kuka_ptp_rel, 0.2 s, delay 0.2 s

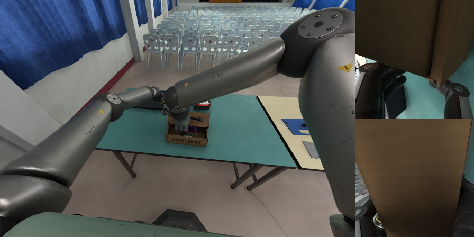R joints 119 -3 -123 102 -62 -11 18, 589 23 153, 57 -5 -82, -82 7 -57, 90, tips 0 -55 145, 23 53 147, 0 53 147, -23 53 146. L joints 85 10 -133 33 -6 64 71, 725 52 50, -7 -70 -71, 7 70 -71, 28, tips 0 24 145, 23 -22 146, 0 -22 147, -23 -22 147. Torso joints 662. Base. Head 6 46. Camera 138 9 630, 69 7 -72, 10 -99 0

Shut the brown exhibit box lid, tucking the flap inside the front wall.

R: PTP_REL {A1 3.53, A2 -1.20, A3 2.19, A4 4.96, A5 -2.77, A6 0.32, A7 5.81}
R: GRIP(90.0)
R: SET_ring({ring_x 0.0, ring_y 1.2, ring_z -0.1})
L: PTP_REL {A1 0.18, A2 0.11, A3 0.00, A4 0.32, A5 -0.05, A6 -0.12, A7 0.01}
